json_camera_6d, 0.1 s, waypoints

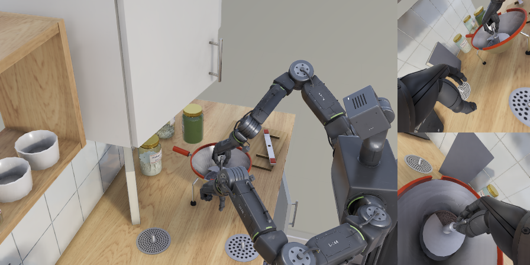R 90 123 1761, -1 81 58, -99 -8 9, 5, tips 13 29 105, 20 46 106, 5 48 106, -9 36 47, -18 35 43. L 51 229 1459, 0 82 58, 62 45 -64, 50, tips 13 -8 105, 20 -70 105, 5 -71 105, -9 -34 56, -18 -33 50. Base. Camera 1268, 0 -82 -58
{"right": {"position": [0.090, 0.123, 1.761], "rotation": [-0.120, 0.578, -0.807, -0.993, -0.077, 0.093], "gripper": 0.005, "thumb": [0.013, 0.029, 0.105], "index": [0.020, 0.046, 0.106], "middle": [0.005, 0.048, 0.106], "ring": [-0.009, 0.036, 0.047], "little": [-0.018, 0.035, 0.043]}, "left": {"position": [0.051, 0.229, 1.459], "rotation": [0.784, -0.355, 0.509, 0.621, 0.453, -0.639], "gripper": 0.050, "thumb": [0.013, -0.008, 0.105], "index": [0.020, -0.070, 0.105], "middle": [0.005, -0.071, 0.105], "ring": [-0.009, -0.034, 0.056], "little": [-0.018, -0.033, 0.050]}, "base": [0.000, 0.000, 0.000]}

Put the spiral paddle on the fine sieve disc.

{"right": {"position": [0.090, 0.125, 1.762], "rotation": [-0.117, 0.571, -0.812, -0.993, -0.065, 0.097], "gripper": 0.008, "thumb": [0.013, 0.027, 0.105], "index": [0.020, 0.047, 0.105], "middle": [0.005, 0.049, 0.106], "ring": [-0.009, 0.036, 0.047], "little": [-0.018, 0.035, 0.043]}, "left": {"position": [0.050, 0.229, 1.459], "rotation": [0.784, -0.354, 0.510, 0.621, 0.453, -0.640], "gripper": 0.050, "thumb": [0.013, -0.007, 0.104], "index": [0.020, -0.070, 0.105], "middle": [0.005, -0.071, 0.105], "ring": [-0.009, -0.034, 0.055], "little": [-0.018, -0.033, 0.050]}, "base": [0.000, 0.000, 0.000]}
